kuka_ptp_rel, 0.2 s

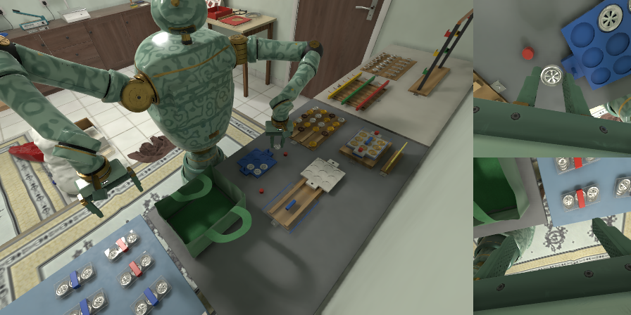R joints 22 132 -30 127 138 -67 30, 310 -455 215, 0 0 -100, 0 -100 0, 110. L joints 99 44 -112 124 102 -85 62, 387 172 51, 0 0 -100, -71 -71 0, 33. Torso joints 291. Base. Camera 811 -423 741, -53 44 -73, 68 73 -6

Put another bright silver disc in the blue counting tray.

L: PTP_REL {A1 -0.26, A2 -7.90, A3 0.02, A4 0.97, A5 -0.50, A6 -0.30, A7 9.11}
L: GRIP(28.9)
